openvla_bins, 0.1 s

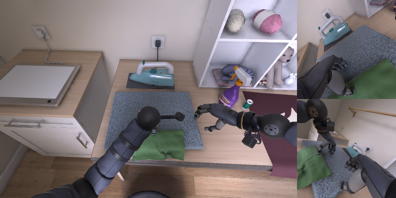R 220 96 577, -37 49 79, -58 -79 22, 43, tips 14 18 124, 21 76 125, 4 76 125, -13 77 122, -27 79 110. L 24 120 645, 5 70 71, 2 71 -70, 66, tips 15 -7 124, 21 -87 126, 4 -87 125, -13 -88 122, -28 -90 109. Base. Head 0 50. Camera 1368, 0 -64 -77

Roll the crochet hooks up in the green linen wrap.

128 128 128 128 128 128 114 128 128 128 128 128 128 128 128 128 128 128 128 128 128 128 128 128 128 128 128 128 167 128 126 128 128 129 128 127 129 128 128 129 128 128 130 128 128 128 128 128 128
